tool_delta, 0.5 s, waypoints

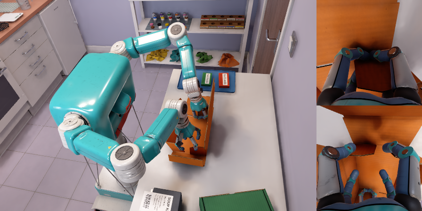R 44 884 635, 22 97 -7, -49 17 86, 66, tips 0 -40 124, 40 0 123, 0 39 123, -40 0 123. L 129 965 853, 27 96 -8, 86 -20 48, 3, tips 0 10 117, 8 0 115, 0 -7 115, -7 0 117. Base. Camera 973, -8 71 70, 99 11 0

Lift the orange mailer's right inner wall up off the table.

R497499523502498500482t500510499i488500499m500489499r512500498 L505497514501501500497t500492495i486500493m500513493r514500490 B500500500
